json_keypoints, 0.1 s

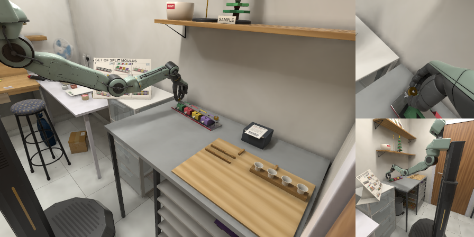R 849 -235 74, 0 1 -100, 100 4 0, 24, tips 19 33 149, 31 76 150, 8 77 150, -14 48 80. Base. Camera -188 -947 594, 72 50 -48, 58 -81 3
{"arm": {"points": [848.9, -235.9, 193.5, 826.9, -236.0, 73.5, 870.6, -234.3, 73.5], "thumb": [19.4, 33.5, 148.8], "index": [31.1, 75.9, 150.2], "middle": [7.8, 76.8, 150.0], "ring": [-13.9, 48.1, 79.5]}, "base": [0.0, 0.0, 0.000]}

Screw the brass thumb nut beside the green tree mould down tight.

{"arm": {"points": [848.7, -235.1, 193.4, 836.0, -234.7, 73.3, 861.8, -236.2, 73.4], "thumb": [21.4, 52.5, 142.8], "index": [29.1, 67.9, 147.2], "middle": [7.8, 68.8, 146.0], "ring": [-12.9, 48.1, 75.5]}}
